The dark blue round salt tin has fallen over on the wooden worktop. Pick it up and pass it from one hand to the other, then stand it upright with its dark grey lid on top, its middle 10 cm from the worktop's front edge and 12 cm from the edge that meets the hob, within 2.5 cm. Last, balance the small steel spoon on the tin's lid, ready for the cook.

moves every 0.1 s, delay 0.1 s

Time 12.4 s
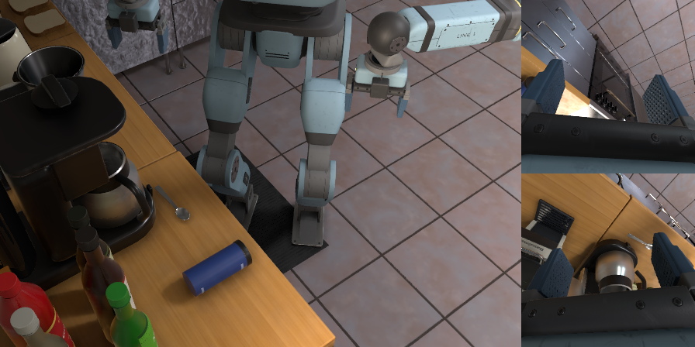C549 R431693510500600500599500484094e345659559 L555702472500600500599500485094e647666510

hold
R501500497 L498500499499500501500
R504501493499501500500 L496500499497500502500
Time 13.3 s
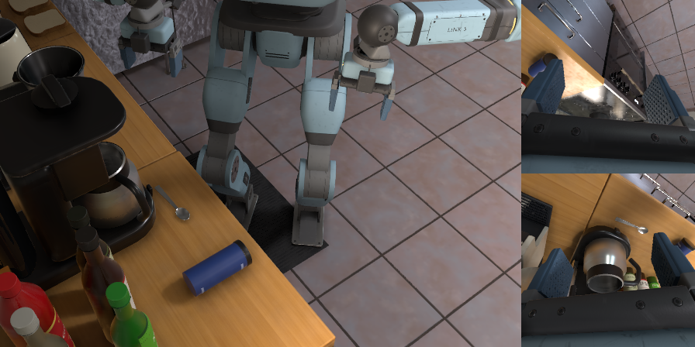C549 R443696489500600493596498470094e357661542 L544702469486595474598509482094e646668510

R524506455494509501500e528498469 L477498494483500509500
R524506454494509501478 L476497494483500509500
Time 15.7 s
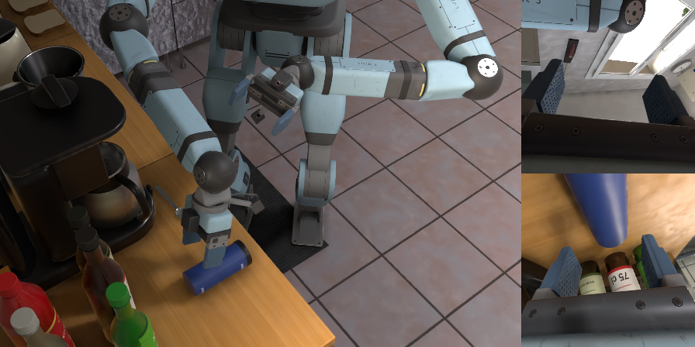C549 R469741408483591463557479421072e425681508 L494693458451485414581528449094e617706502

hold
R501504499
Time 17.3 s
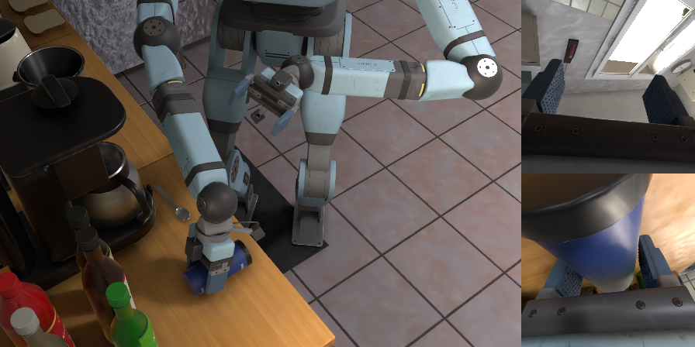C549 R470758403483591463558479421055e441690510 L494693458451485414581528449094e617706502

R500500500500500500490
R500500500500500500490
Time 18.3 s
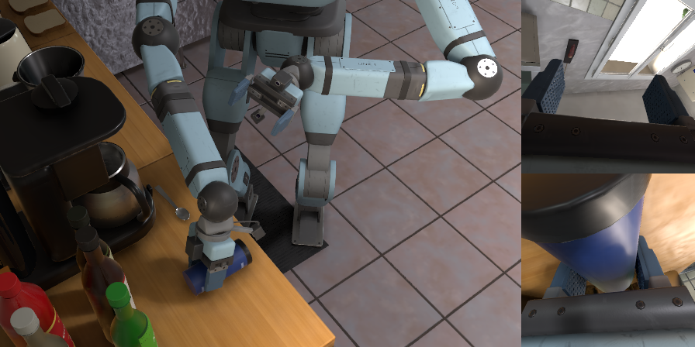C549 R470756404483592464559480422055e439688510 L494693457451485414581528449094e617706502

R501468508505498498500
R501460513508497498500
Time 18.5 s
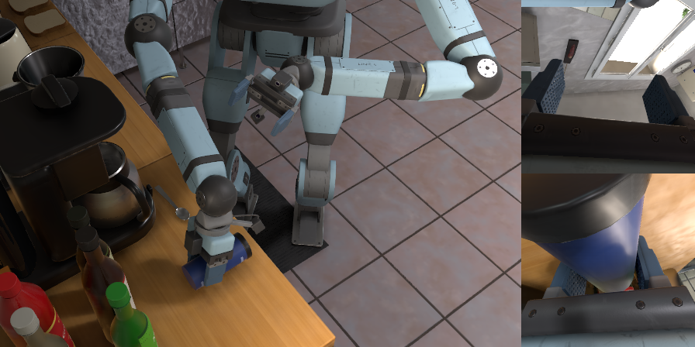C549 R470750405484593467560482422055e434685509 L494693457451485414581528449094e617706502

R501458518511496497500
R502457521514494496500
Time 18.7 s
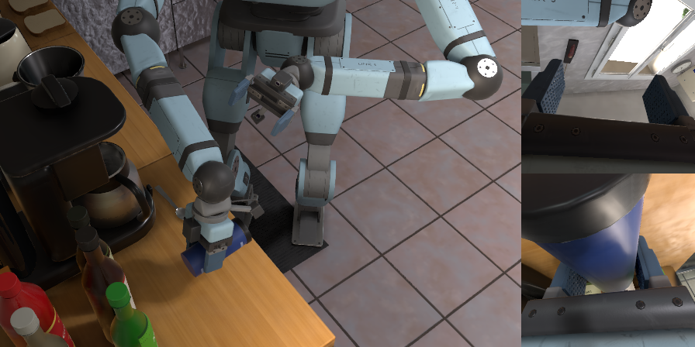C549 R470741409487596474562487422055e428680508 L494693457451485414581528449094e617706502

R502458524516493496500
R502459525517494496500
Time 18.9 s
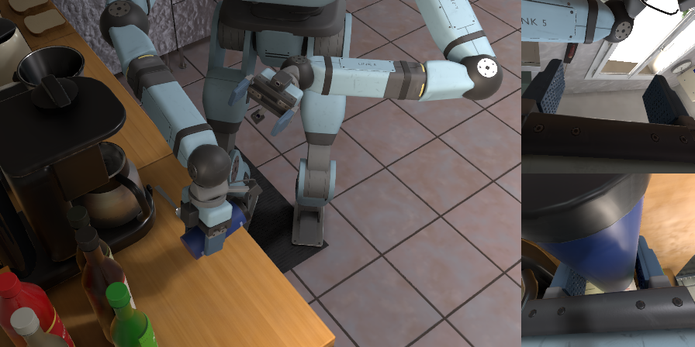C549 R470732415491598485566494425055e424676508 L494693457451485414581528449094e617706502

R502459525516494496500
R502458526516493496500 L498499500498500501500
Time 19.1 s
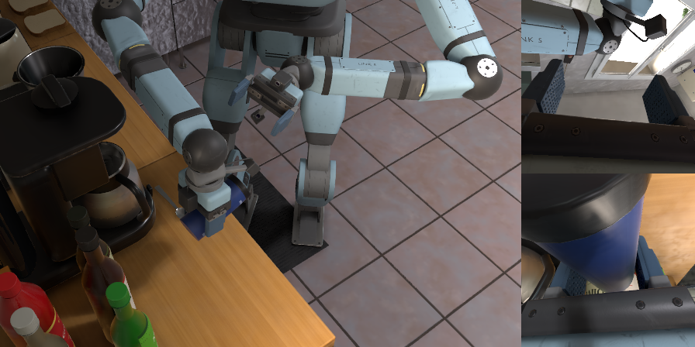C549 R471723420494600496569501427055e421672507 L494693457451485414581528449094e617706502

R502458526517493496500 L495498501497499502500
R501458525517494496500 L491497501494498503500
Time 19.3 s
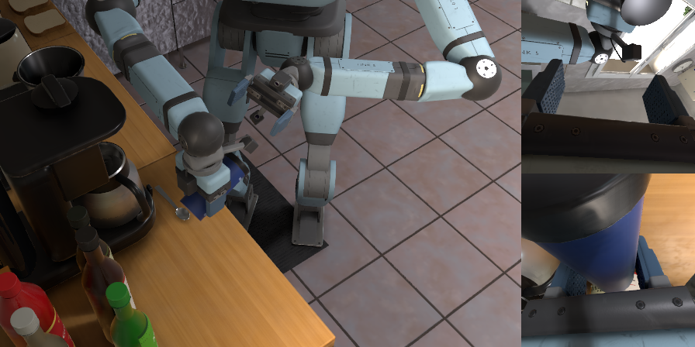C549 R471714426496600508573508432055e420668507 L493693457452482414581528448094e615707502

R502460525516494497500 L488496501491498503500
R501463522515494497500 L487496502490498504500e483508498
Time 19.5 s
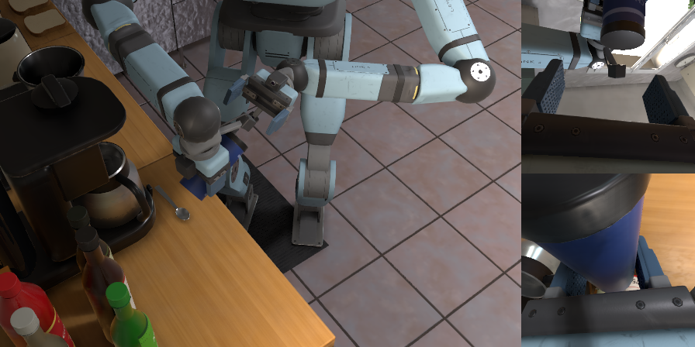C549 R471705431498598519576514437055e419665507 L490692457453475415581526448094e612709502

R501469518513495497500e501483500 L487496502491498504500
R501478513509497498500e500485500 L490497501493499503500
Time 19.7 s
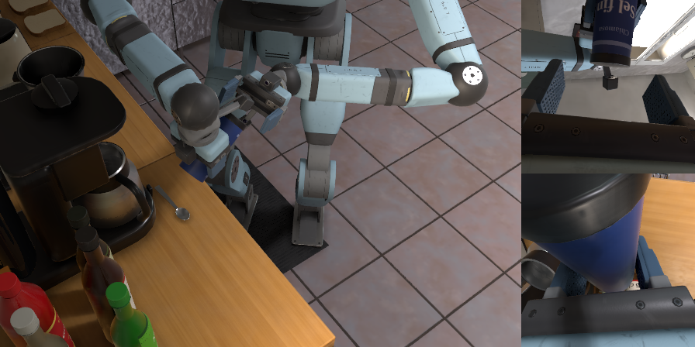C549 R471698436499596529579519441055e419662507 L487691458456468416581525447094e608711502

R501487508505498499500e500489500 L494499501496500502500e495502499
R501493504503499499500e501493500 L497499501498500501500e496503500
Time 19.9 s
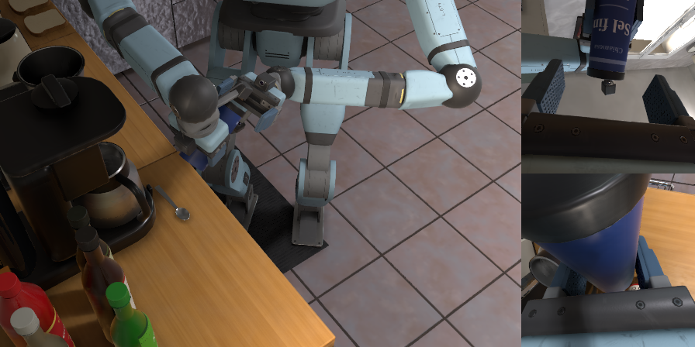C549 R471695438499595532580520443055e419659507 L486691458456464418581524446094e606711501

Le498502500
hold
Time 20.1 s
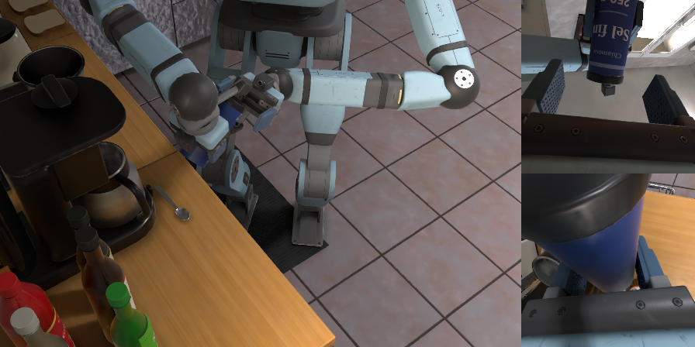C549 R471695438499594534580521444055e419659507 L486690458456463418581524446094e606712501

hold
L498498495
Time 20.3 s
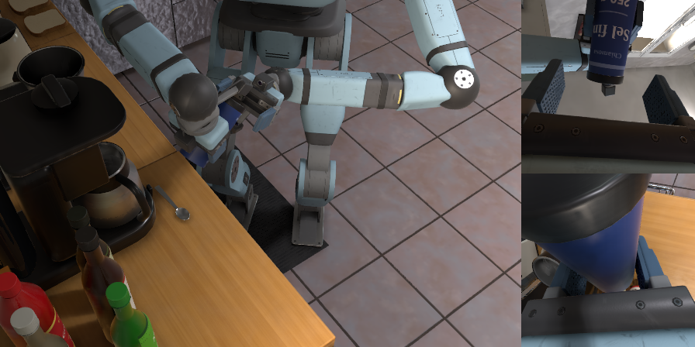C549 R471695438499594534580521444055e419659507 L486690458456463418581524446094e606712501

L494495488
L489491480
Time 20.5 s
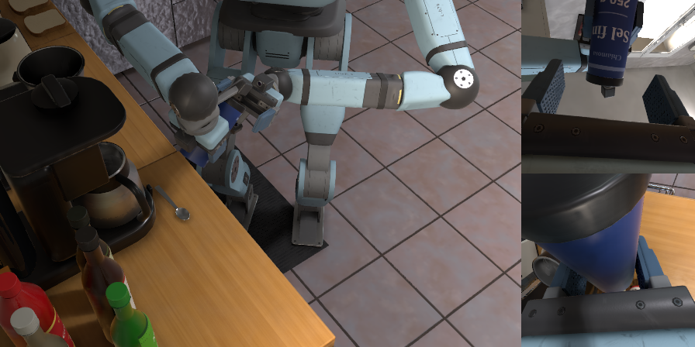C549 R471695438499594534580521444055e419659507 L485689455457463418581524447094e604711501

L485488475e484490490
L486489475e485488490
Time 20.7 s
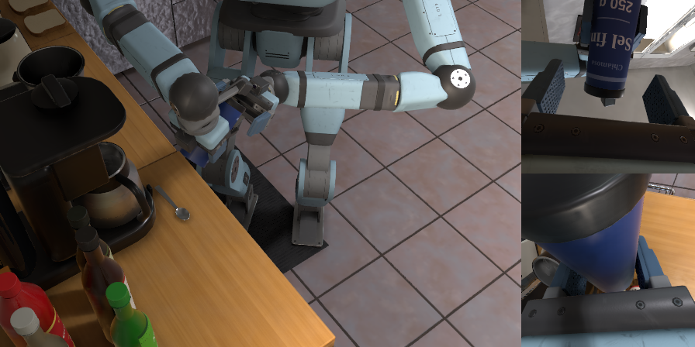C549 R471695438499594534580521444055e419659507 L481687450457463418581524447094e601709498

L489491480e487491493
L493493487e491495496
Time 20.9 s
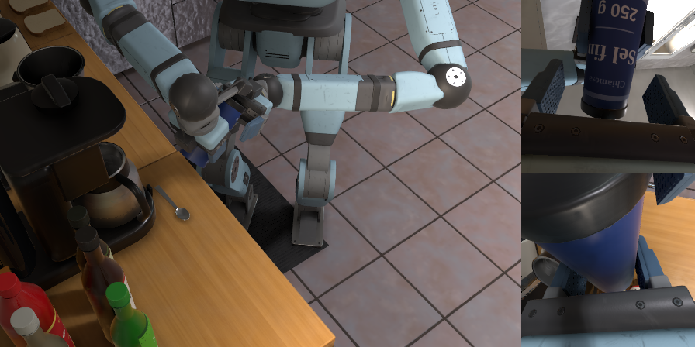C549 R471695438499594534580521444055e419659507 L479685445457463418581524447094e598707497

L496496492e495497497
L498498496
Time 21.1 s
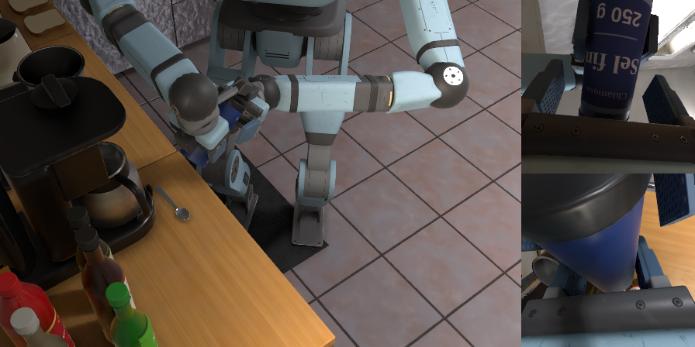C549 R471695438499594534580521444055e419659507 L478684443456463418581524446094e597706496

hold
hold
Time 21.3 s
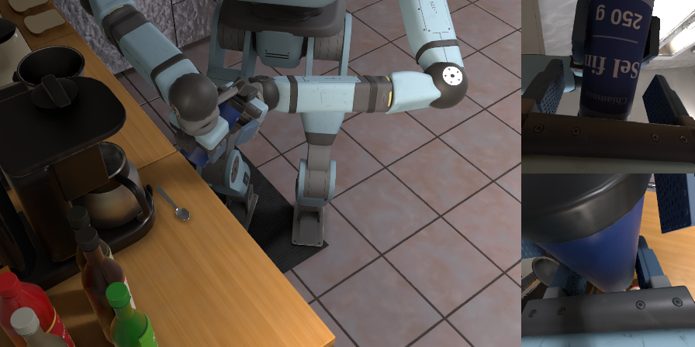C549 R471695438499594534580521444055e419659507 L478684442456463418581524446094e597706496

L501500501500500500460
L500500500500500500460
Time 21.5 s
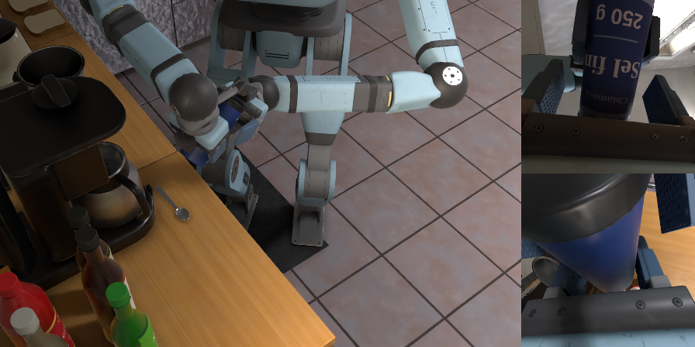C549 R471695438499594534580521444055e419659507 L478684443456463418581524446094e597706496

L500500500500500500460
L500500500500500500460
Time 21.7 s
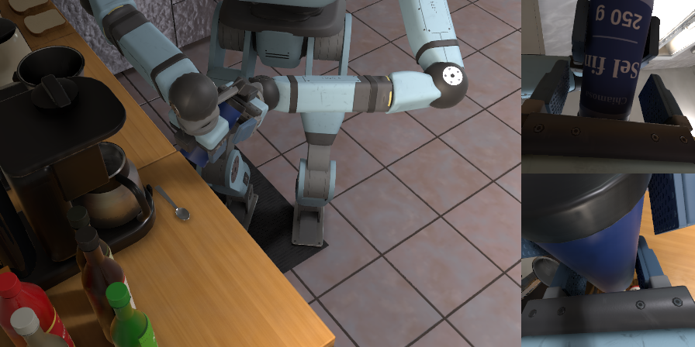C549 R471695438499594534580521444055e419659507 L478684442456463418581524446062e597706496

L500500501500500500460
L500500501500500500490
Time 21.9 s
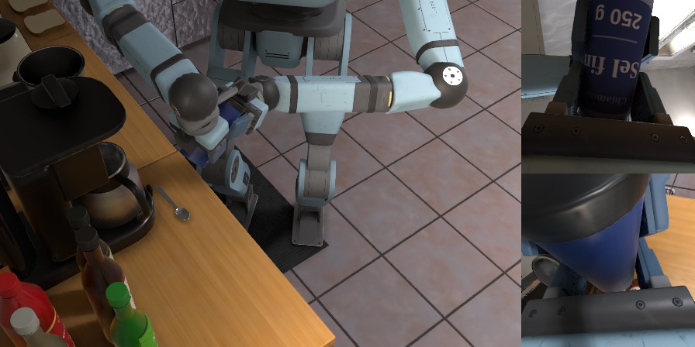C549 R471695438499594534580521444055e419659507 L478684442456463418581524446055e597706496

L500500501500500500490
L500500500500500500490
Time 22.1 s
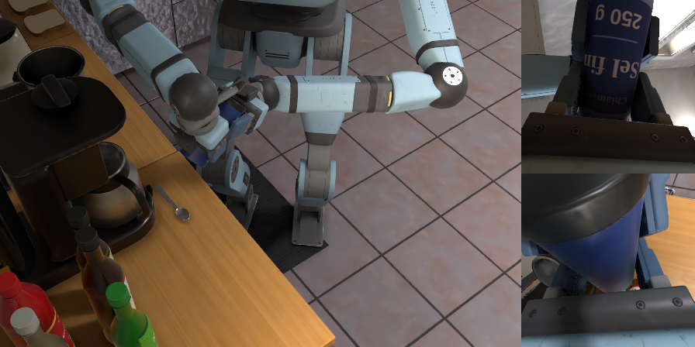C549 R471695438499594533580521444055e419659507 L478684442457463418581524447055e597706496

hold
hold
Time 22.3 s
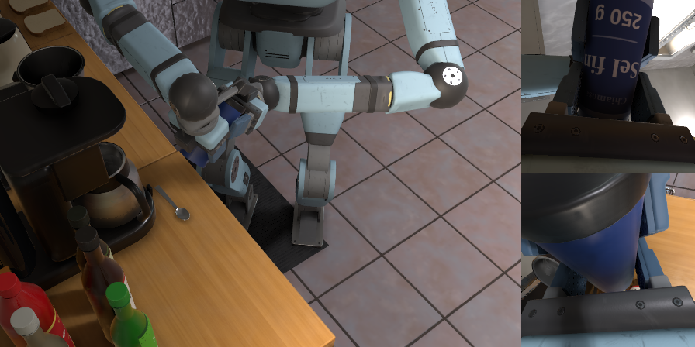C549 R471695438499594534580521444055e419659507 L478684442456463418581524446055e597706496

hold
hold
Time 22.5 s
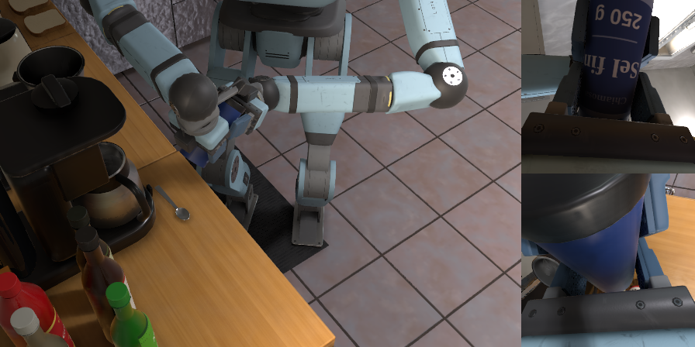C549 R471695438499594533580521444055e419659507 L478684442456463418581524446055e597707496

R500500500500500500539
hold
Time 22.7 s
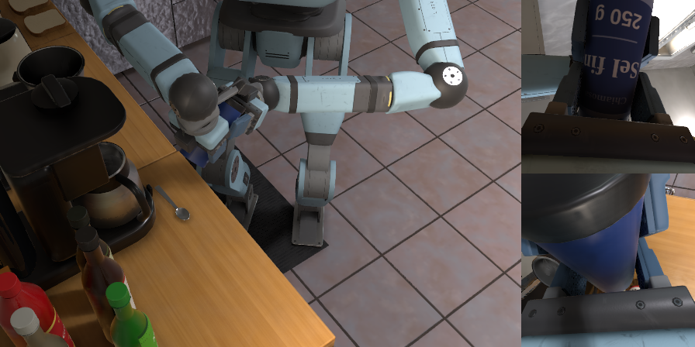C549 R471695438499594533580521444063e419659507 L478684442456463418581524447055e597707496

L500499501
hold
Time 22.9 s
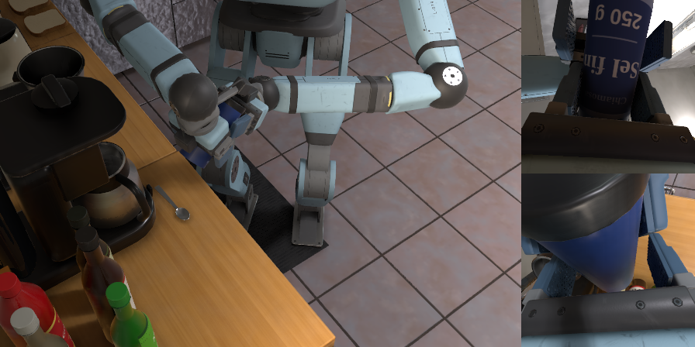C549 R471695438499594533580521444094e419659507 L478684443456464418581524447055e597707496

hold
hold
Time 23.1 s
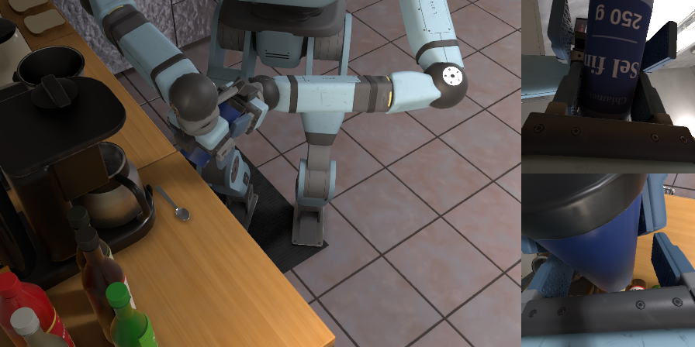C549 R471695438499594533580521444094e419659507 L478684443456464418581524447055e597707496

R500497500
R500493498e502492501
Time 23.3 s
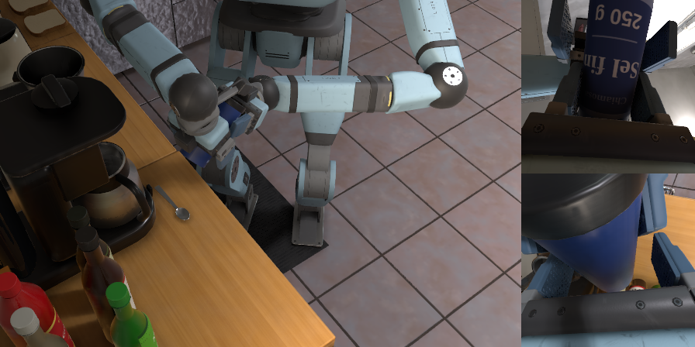C549 R471694438499594534580521444094e419658507 L478684443456464418581524447055e597707496

R500486496e506483500
R500478493e511476500
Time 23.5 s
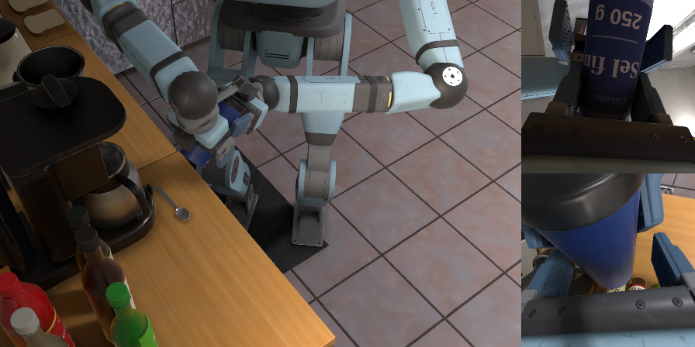C549 R471692437499594534580521444094e420655507 L478684443456464418581524447055e597707496

R498472495e509475500 L501500498501499500500
R494470501e499474503 L502505494502499499500
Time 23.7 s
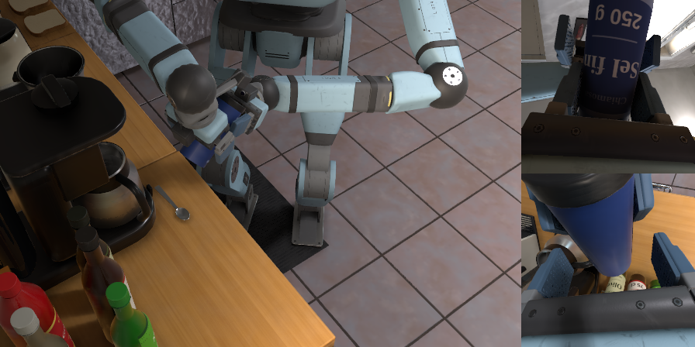C549 R471686435499594534580521444094e423649507 L478684442457464417581524447055e597706496

R487473510e483471507 L503511487504498497500
R482478520e466471513 L506518477508496495500
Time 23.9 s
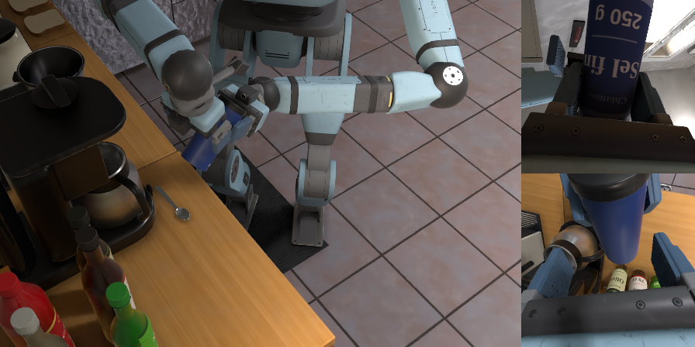C549 R468679437499594533580521444094e419643509 L479687439457468416583524449055e597706496

R478484530e456473516 L509524470511494493500
R475489536e451475521 L510528465513493492500
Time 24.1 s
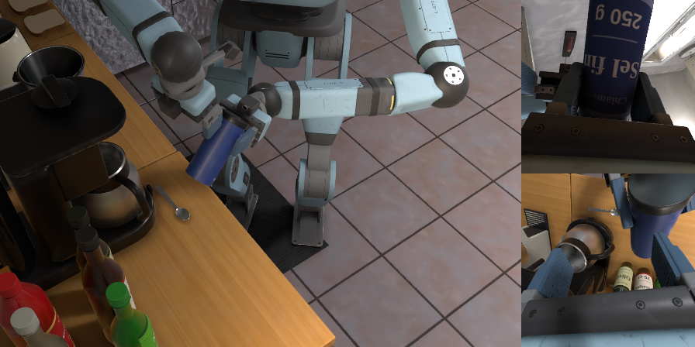C549 R464676443499594533580520444094e410637512 L481692433460477411586524455055e597705496

R476491536e455482521 L511531463514492491500
R479493531 L512532462514492491500
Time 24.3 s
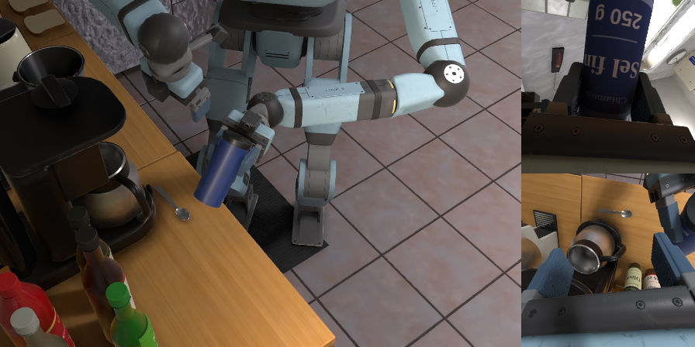C549 R458674451499594533580520444094e399632517 L483699424464490407590522463055e596704495

R485495523 L513532462515492491500e493491495
R491496515 L513532462515492491500e491489494
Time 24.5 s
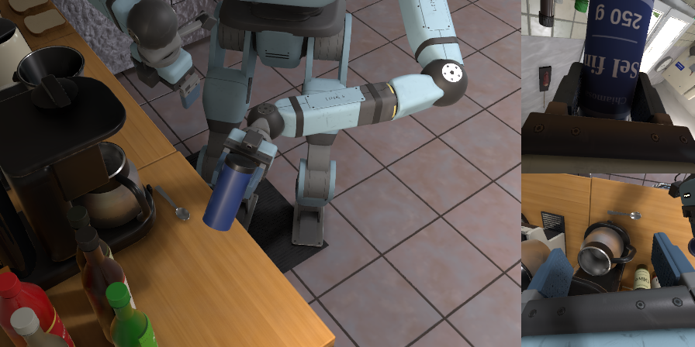C549 R454673457499594533580520444094e393631520 L486706416470503405594520471055e595702494

R495498508 L513532463515493491500e487490494
R498499503 L513532463515493491500e484491494
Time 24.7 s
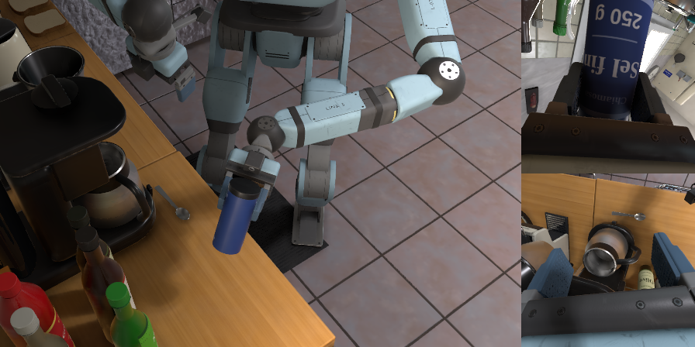C549 R453672459499594533580520444094e391631521 L489714407476516404596516478055e592700492

L513531463514492491500e480491494
L513532464514492491500e476492495
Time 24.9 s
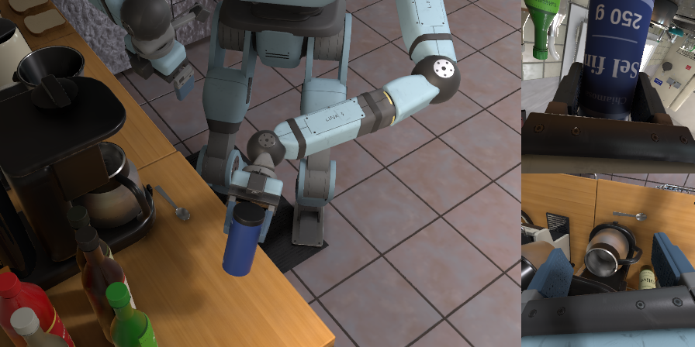C549 R453672459499594533580521444094e391631521 L492721399483528405598512486055e587698491

L512530466514493492500e473492496
L511528469513493492500
